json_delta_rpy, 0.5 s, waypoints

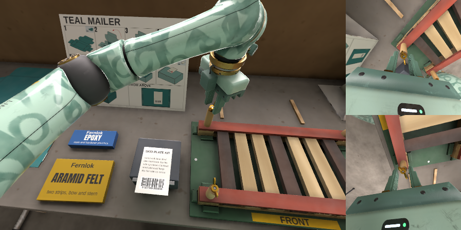R 267 -485 935, 1 -1 -100, 100 2 1, 28. L 469 -75 966, 0 1 -100, -87 -50 0, 28. Base. Head 5 52. Camera 172 6 1292, 61 5 -79, 9 -100 0

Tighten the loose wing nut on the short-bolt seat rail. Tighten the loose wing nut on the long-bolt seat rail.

{"right": {"position": {"x": -5.6, "y": -13.2, "z": 62.7}, "rotation": {"roll": 0.0, "pitch": -0.1, "yaw": 0.0}}, "left": {"position": {"x": -5.4, "y": 14.0, "z": 57.5}}, "base": {"forward": 0.0, "left": -0.1, "turn_left": 0.0}}
